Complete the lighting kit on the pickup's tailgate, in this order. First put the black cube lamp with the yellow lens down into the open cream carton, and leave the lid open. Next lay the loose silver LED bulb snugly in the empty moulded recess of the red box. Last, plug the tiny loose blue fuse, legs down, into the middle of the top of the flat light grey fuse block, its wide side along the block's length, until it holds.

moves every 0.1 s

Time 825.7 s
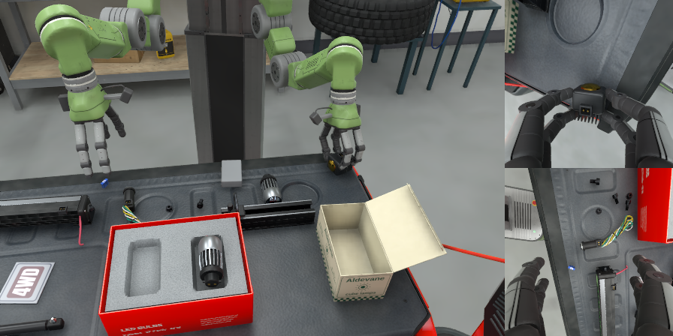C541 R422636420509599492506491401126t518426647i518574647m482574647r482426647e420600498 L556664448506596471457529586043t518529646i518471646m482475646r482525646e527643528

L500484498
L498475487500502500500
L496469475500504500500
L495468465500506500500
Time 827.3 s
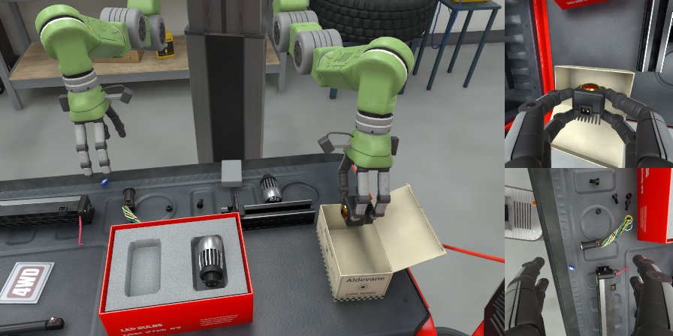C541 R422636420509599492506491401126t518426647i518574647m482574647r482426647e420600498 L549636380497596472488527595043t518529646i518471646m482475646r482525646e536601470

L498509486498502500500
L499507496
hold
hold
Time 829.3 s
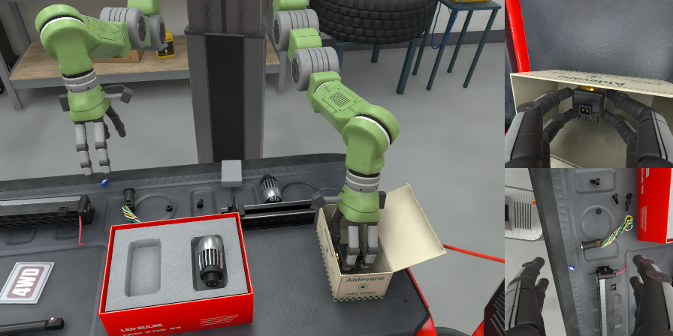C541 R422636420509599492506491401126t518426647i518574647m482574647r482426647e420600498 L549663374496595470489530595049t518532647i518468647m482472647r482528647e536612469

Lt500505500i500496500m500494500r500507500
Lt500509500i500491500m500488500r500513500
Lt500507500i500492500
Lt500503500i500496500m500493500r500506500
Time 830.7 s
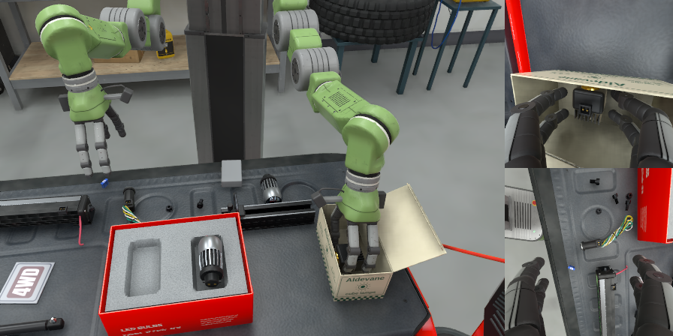C541 R422636420509599492506491401126t518426647i518574647m482574647r482426647e420600498 L549663374496595470489530595063t518540647i518460647m482461647r482540647e536612469

R506500502499497500500t500505500i500495500m500495500r500505500 L499492503
R514501502498493500500t500511500i500489500m500489500r500511500 L499484503
R523501503497487501500t500511500i500489500m500489500r500511500 L500472504
R530501503496483501500t500510499i500489499m500489499r500511499 L500461505
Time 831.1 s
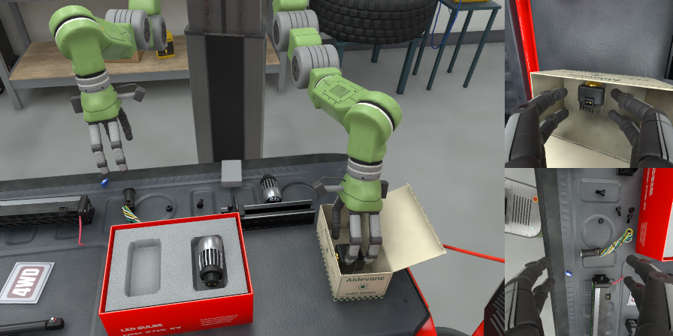C541 R430637420510599490520488403109t518437647i518563647m482563647r482437647e422602499 L549655375496595470489530595063t518540647i518460647m482461647r482540647e536610469

R535501503496482501500t500507500i500489500m500489500r500511500 L500452507500500499500
R536502503496482502500t500506500i500489500m500489500r500511500 L499448510499500498500
R535502503496482502500t500505500i500488500m500488500r500512500 L496450521499500497500
R534502503496481501500t500506500i500489500m500489500r500511500 L494455532499499496500
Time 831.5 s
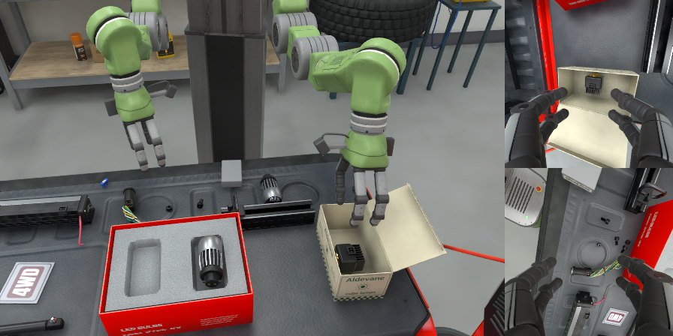C541 R445638421510599487546484413088t518445647i518549647m482549647r482451647e429604501 L548634381500595468489532594063t518540647i518460647m482461647r482540647e535605470

R534502503496481501500t500507500i500489500m500489500r500511500 L492462538498499495500
R535501503495482502500t500508500i500490500m500490500r500510500 L491469539499500496500
R535502503495482502500t500509500i500495500m500495500r500505500 L493479532500500497500
R535502503495482502500t500509500i500496500m500496500r500504500 L496488521
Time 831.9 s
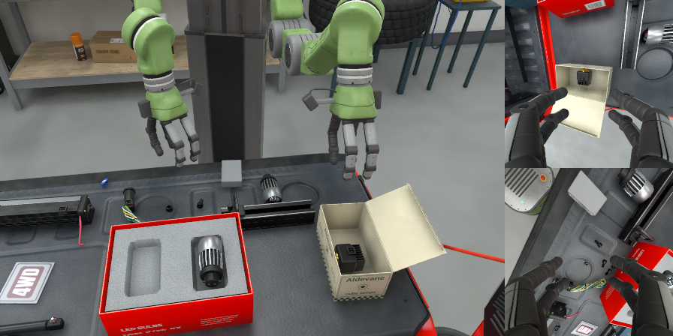C541 R459639422511598484566481428069t518454647i518539647m482539647r482461647e435606502 L545622394505594465491535593063t518540647i518460647m482461647r482539647e532608479

R534502502495482502500t500509500 L497495510501500499500
R534503501496482503500i500485498m500485498r500515498
R534503502496482503500t500501500i500499500m500499500r500501500
R534504503495482502500t500501500
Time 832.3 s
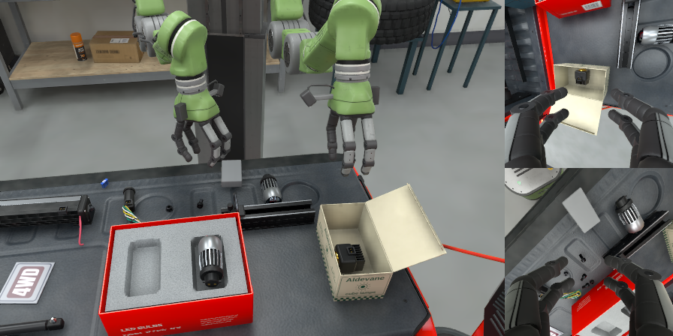C541 R476641423512597481586480453055t518461647i518532646m482532646r482468646e442607502 L545622396505594466491535593063t518540647i518460647m482461647r482539647e531607480

R534503503495482502500
R534504503495482503500e515494501 Le499495504
R534505503495482503500
R534506503495482503500
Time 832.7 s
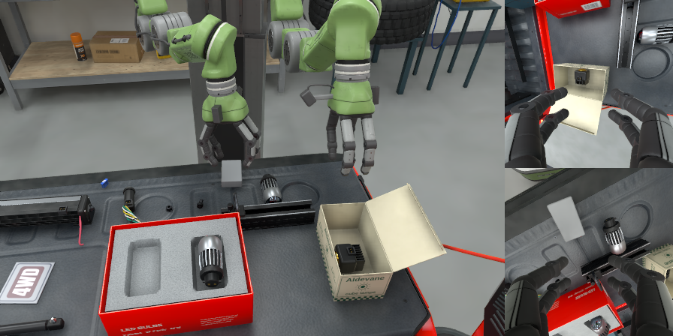C541 R492643423513597477596482479058t518462647i518537647m482537647r482463647e448606503 L545622396505594466491535593063t518540647i518460647m482461647r482539647e531606481

R534508502495482504500
R533509502495482504500
R531513502495483503500
R528515501495484503500
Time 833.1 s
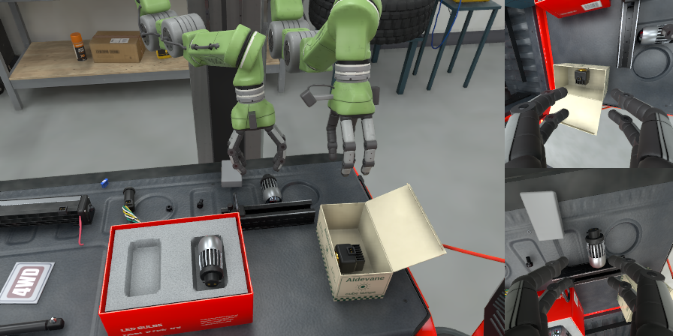C541 R506648424513596474599488506058t518462647i518537647m482537647r482463647e456607503 L545622396505594466491535593063t518540647i518460647m482461647r482539647e531606481

R519515501496488502500
R510514501498494501500
R503508501499498500500
hold
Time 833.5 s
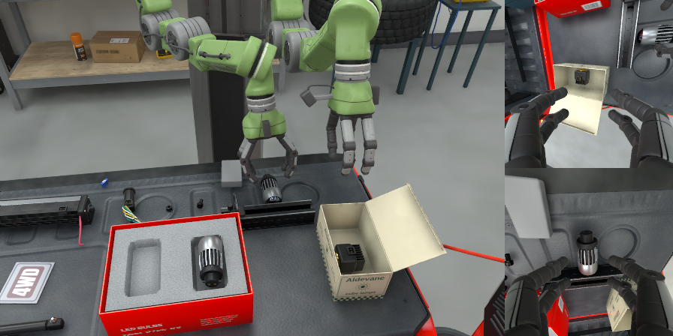C541 R510653424514595473598490515058t518462647i518537647m482537647r482463647e458609503 L545622396505594466491535593063t518540647i518460647m482461647r482539647e531606481

hold
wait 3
R498499502
hold
R498499502
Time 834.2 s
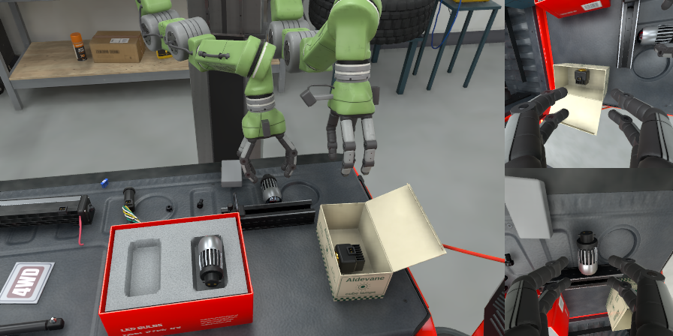C541 R510653424514595473598490515058t518462647i518537647m482537647r482463647e458609503 L545622396505594466491534593063t518540647i518460647m482461647r482539647e531606481

hold
hold
R500504501
R500510500500499500500
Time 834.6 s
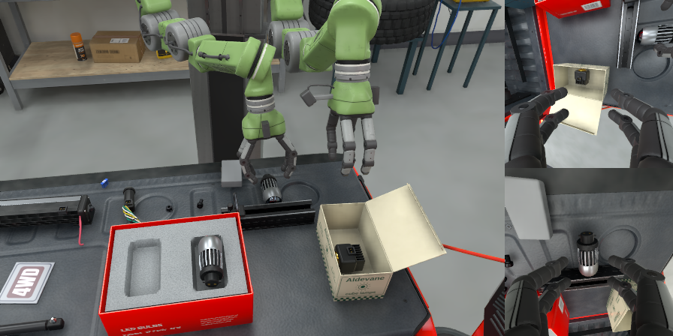C541 R510654424514595473598490515058t518462647i518537647m482537647r482463647e458609503 L545622396505594466491535593063t518540647i518460647m482461647r482539647e531606481

R500516499
R501518499
R500518500e500505497
R500514500t500503500i500497500m500497500r500503500e500503498
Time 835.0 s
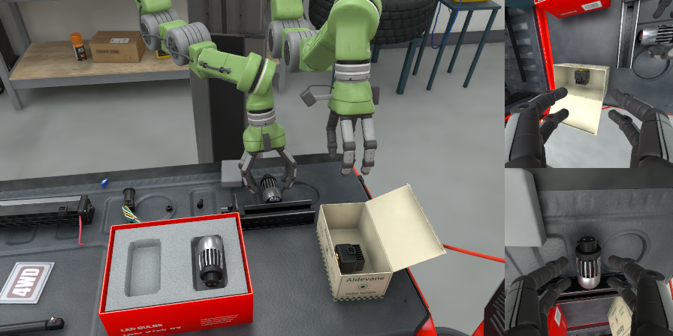C541 R511661423514595473598490516058t518462647i518537647m482537647r482463647e458612503 L545622396505594466491534593063t518540647i518460647m482461647r482539647e531606481

R499511500i500495499m500495499r500505499e500503497
R499507501t500511498i500484497m500484497r500516497
R499503501t500503500i500496500m500496500r500504500
Rt500499500i500503501m500503501r500497501
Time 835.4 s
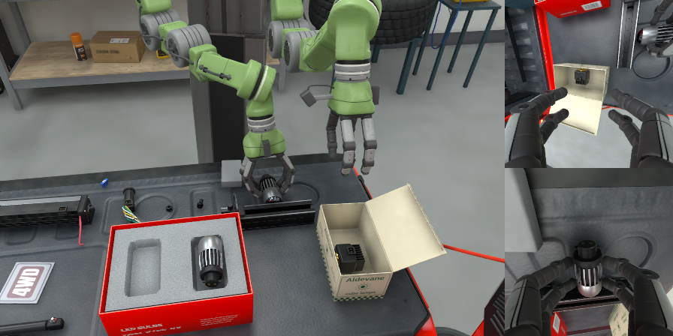C541 R511665423514595473598490516042t518469646i518528646m482528646r482472646e458614503 L545622396505594466491535593063t518540647i518460647m482461647r482539647e531606481

Rt500496501
Rt500503500i500497500m500498500r500502500
Ri500495500m500495500r500505500
Rt500505500
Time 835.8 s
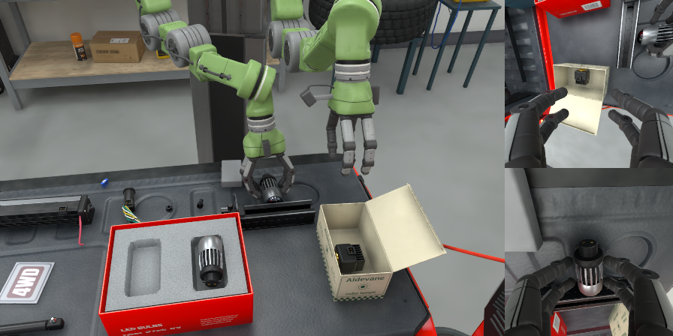C541 R511665423514595473598490516042t518470646i518529647m482529647r482471647e458614503 L545622396505594466491535593063t518540647i518460647m482461647r482539647e531606481

Rt500505500i500495500m500495500r500505500
Rt500505500i500495500m500495500r500505500
Rt500505500i500495500m500495500r500505500
Rt500506499i500492498m500492498r500508498
Rt500519493i500473489m500473489r500527489
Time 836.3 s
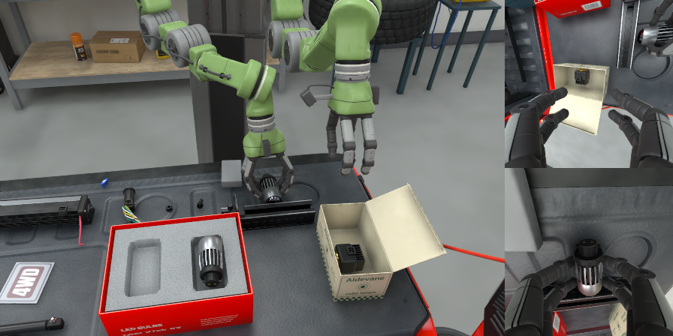C541 R511665423514595473598490516036t518474647i518526647m482527647r482474647e458614503 L545622396505594466491535593063t518540647i518460647m482461647r482539647e531606481

Rt500531486i500457477m500457477r500542478
Rt500534483i500453473m500453473r500546473
Ri500454474m500454474r500545474
Ri500455474
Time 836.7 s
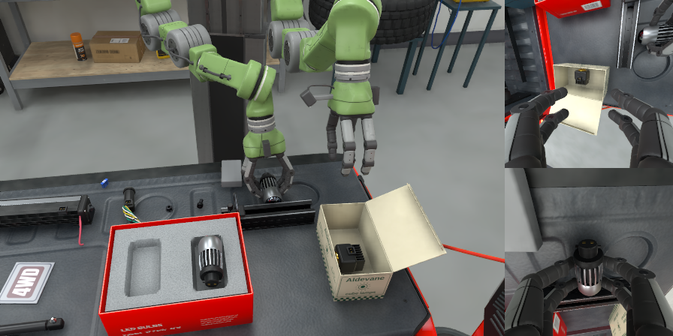C541 R511665423514595473598490516032t519476646i518524646m482524646r482477646e458614503 L545622396505594466491534593063t518540647i518460647m482461647r482539647e531606481

hold
hold
R499492501
R498484500
R494472496499500500500
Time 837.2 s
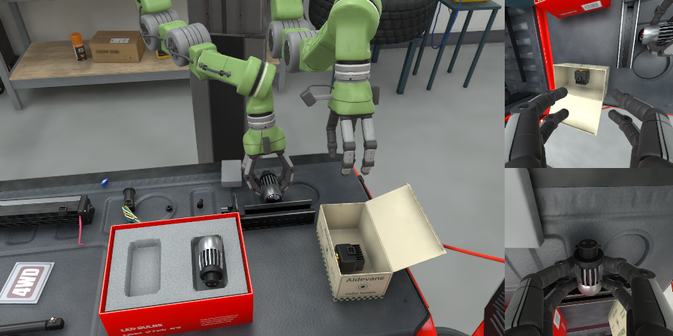C541 R511663422514595473598490516032t519476646i518524646m482524646r482477646e458612503 L545622396505594466491534593063t518540647i518460647m482461647r482539647e531606481

R488463491497500501500
R481460483496500501500
R475462476495500501500
R471468472494500501500
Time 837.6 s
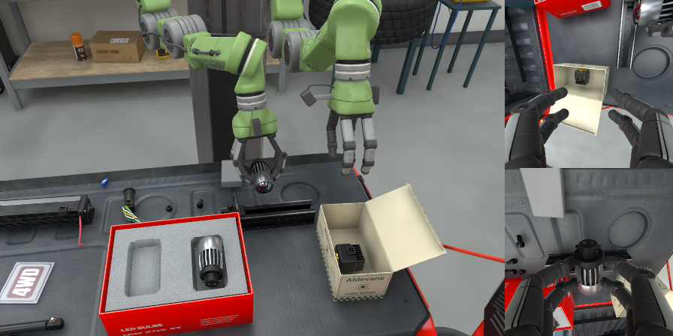C541 R504646415513594468598492516032t519476646i518524646m482524646r482477646e456605499 L545621396505594466491535593063t518540647i518460647m482461647r482539647e531606481

R468472470494501501500
R467476468494501501500
R466479467494500501500
R465482466494500501500
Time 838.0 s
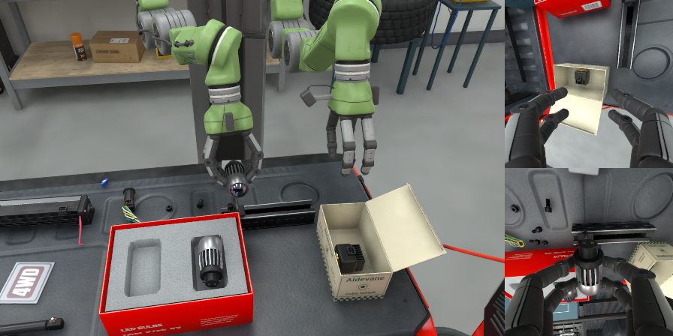C541 R490636400512591460598494516032t519476646i518524646m482524646r482477646e451600493 L545622396505594466491535593063t518540647i518460647m482461647r482539647e531606481

R464484466494501500500
R464487466494501500500
R464489465494500501500
R464492465494500501500
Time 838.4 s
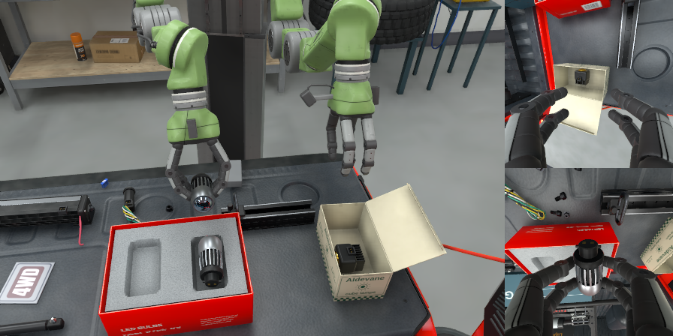C541 R475631384511588453599496516032t519476646i518524646m482524646r482477646e445595485 L545622396505594466491535593063t518540647i518460647m482461647r482539647e531606481

R463495465493501501500
R463499465493501501500
R465503466494500500500e484495480 Le500499498
R468511469494500500500e485497482 Le500498498
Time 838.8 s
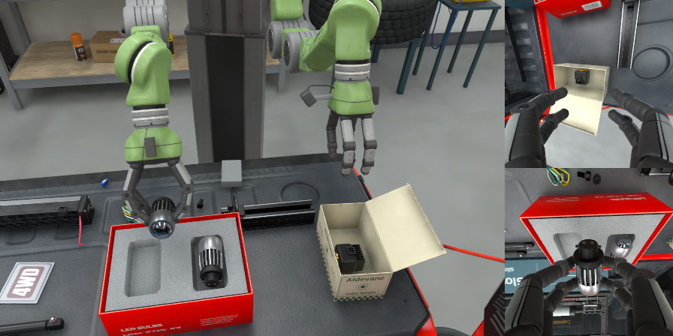C541 R460630367510583446599499516032t519476646i518524646m482524646r482477646e438592476 L545622396505594466491535593063t518540647i518460647m482461647r482539647e531606481

R473519474494500501500e488495486 Le500498498
R483519485
R493515496498501500500
R498508501
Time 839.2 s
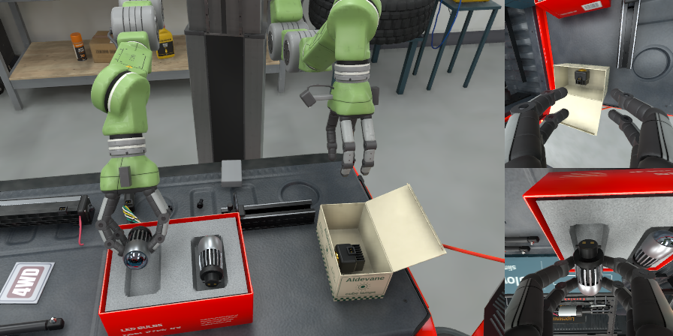C541 R452637359509581442599500516032t519476646i518524646m482524646r482477646e435590473 L545622396505594466491534593063t518540647i518460647m482461647r482539647e531606481

R500502503499500500500
hold
hold
hold
hold
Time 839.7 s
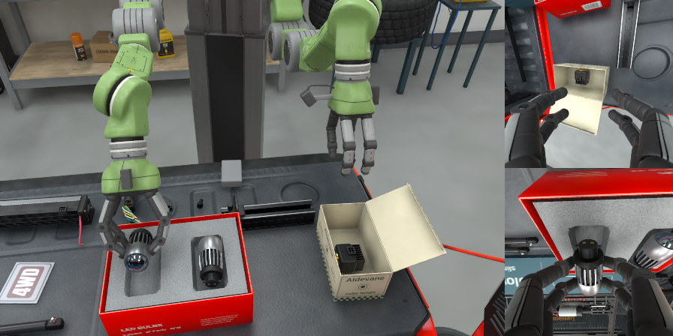C541 R452639359509580441599501515032t519476646i518524646m482524646r482477646e435591473 L545622396505594466491535593063t518540647i518460647m482461647r482539647e531606481

R499499504
R499499505
hold
hold
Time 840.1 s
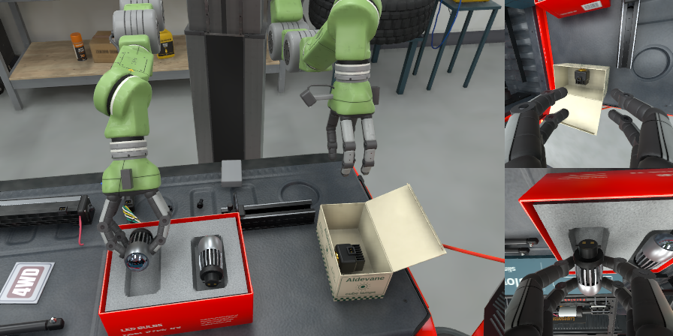C541 R452639359509580441599501515032t519476646i518524646m482524646r482477646e435592473 L545622396505594466491535593063t518540647i518460647m482461647r482539647e531606481

hold
hold
R499504503
R500510502
R500512502499500499500
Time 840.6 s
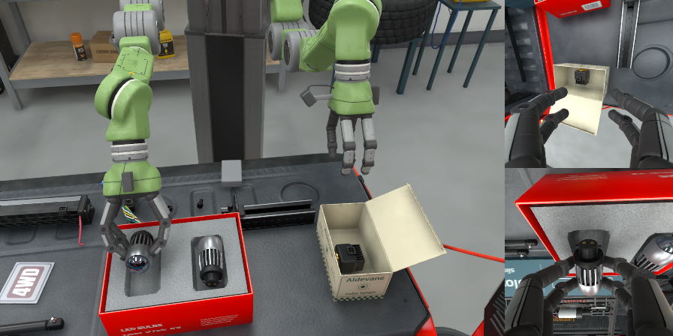C541 R453642359509580441599501515032t519476646i518524646m482524646r482477646e435593473 L545622396505594466491535593063t518540647i518460647m482461647r482539647e531606481

R499508502t500525489i500464483m500464483r500535483
R498504503t500509497i500487496m500486496r500513496
R499500503500500500500t500499500i500500501m500500501r500500501
Rt500499500i500501500m500501500r500499500
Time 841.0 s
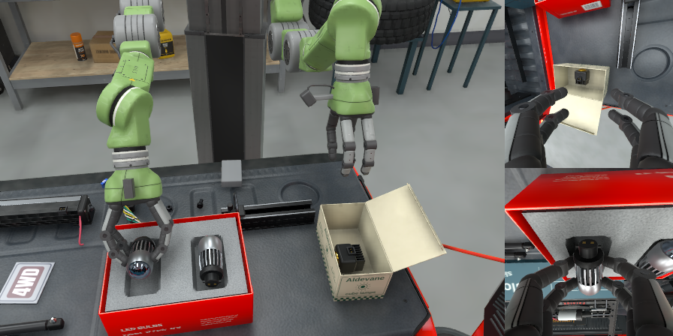C541 R453644359509580441599500515034t519475646i518525646m482526647r482475646e435595473 L545622396505594466491535593063t518540647i518460647m482461647r482539647e531606481

Rt500499500i500501500m500501500r500499500
Rt500498500i500501499m500501499r500498499
Rt500495500i500505500m500505500r500494500
Rt500493500i500507500m500506500r500493500
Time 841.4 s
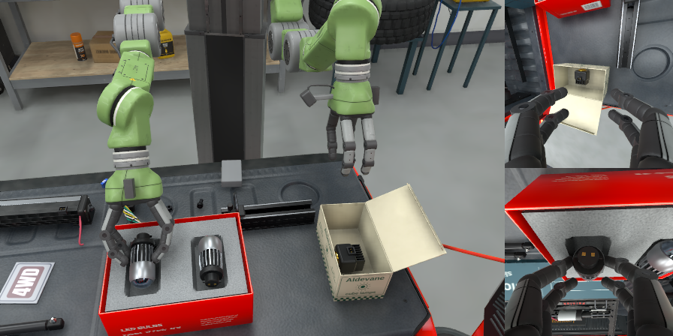C541 R453644359509580441599500515040t519472646i518528646m482528646r482473646e435594473 L545622396505594466491535593063t518540647i518460647m482461647r482539647e531606481

Rt500493500i500507500
hold
Rt500500501i500503500
Ri500502501
Rt499500500i500500501m500499500r500501500
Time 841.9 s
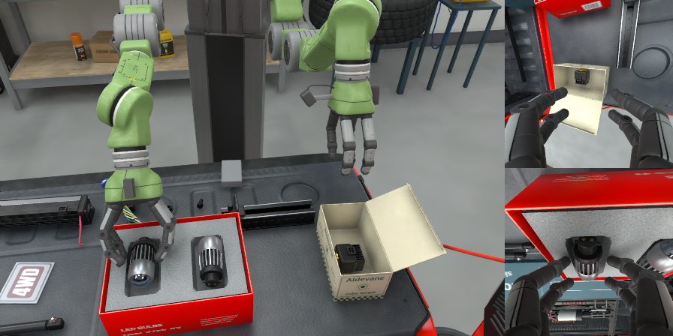C541 R453644359509580441599500515052t519466646i518534646m482532646r482468646e435594473 L545622396505594466491535593063t518540647i518460647m482461647r482539647e531606481

Rt500501500m500501500r500499500
Rt500501500i500498500
R499499503i500498500m500501500
R498493503
R497485504t500503500i500497500m500497500r500502500
R492476513501502500500t500508500i500492500m500492500r500508500
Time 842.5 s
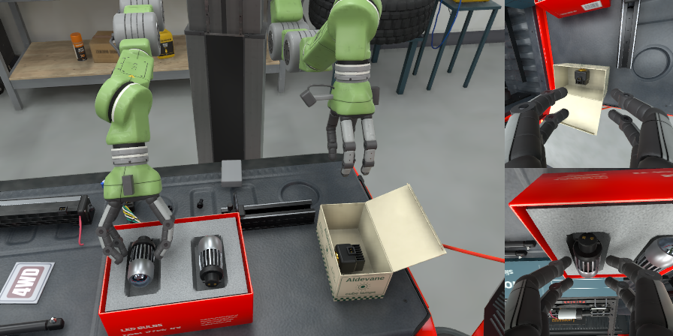C541 R453642359509580441599500515050t519467647i518533647m482533646r482467646e435594473 L545622396505594466491534593063t518540647i518460647m482461647r482539647e531606481

R486473525503504499500t500512500i500488500m500488500r500511500
R479480536504506499500t500512500i500488500m500488500r500511500
R474490544506508498500t500505500i500493500m500490500r500510500
R471498547507509498500t500505500i500495500m500495500r500504500
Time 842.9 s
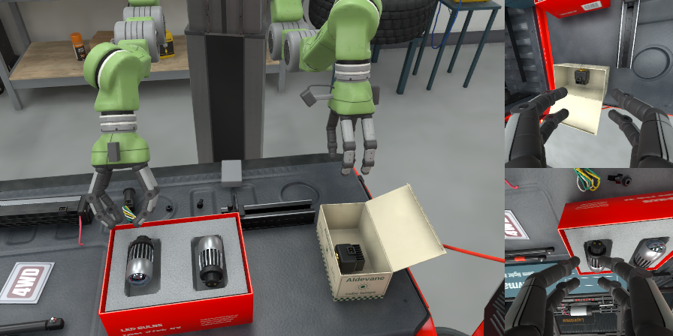C541 R444633372506583445600498507024t519480647i518521647m482520647r482479646e431603481 L545622396505594466491534593063t518540647i518460647m482461647r482539647e531606481

R471502547507509498500i500496500m500497500r500504500
R472506546507510499500t500506498i500493498m500494498r500505498
R471508546507510499500t500501500i500498500m500499500r500501500
R472510546507510499500r500501500
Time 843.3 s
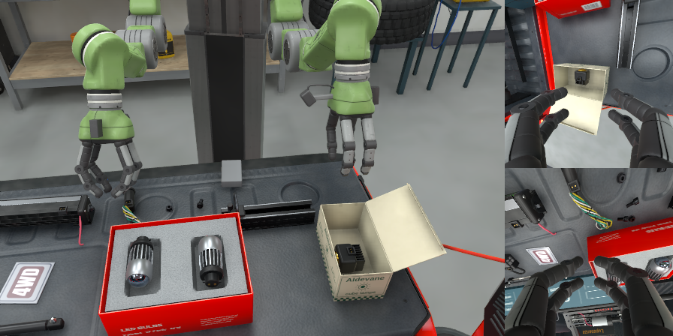C541 R432635392501587451600495493014t519485646i518516646m482515646r482484645e427612493 L545622396505594466491534593063t518540647i518460647m482461647r482539647e531606481

R472513546507510500500r500499501
R472515545507510500500r500500501
R473518544507510500500
R474521542507511500500
